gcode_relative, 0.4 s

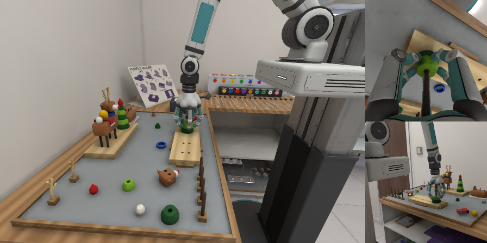R 451 -27 944, 0 -2 -100, 47 88 -2, 46, tips 0 -29 146, 29 -10 146, 19 26 147, -18 26 146, -29 -9 146. Base. Camera 444 677 1249, 4 -92 -39, -100 -6 3

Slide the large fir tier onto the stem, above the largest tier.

G91 G1 X0.0 Y0.0 Z0.0 A0.0 B0.0 C0.0 S52.8
M100 (thumb) 0.0 -8.1 1.5
M100 (index) 8.7 -2.5 1.5
M100 (middle) 5.5 8.3 2.0
M100 (ring) -5.5 7.7 1.9
M100 (little) -8.6 -3.0 2.0
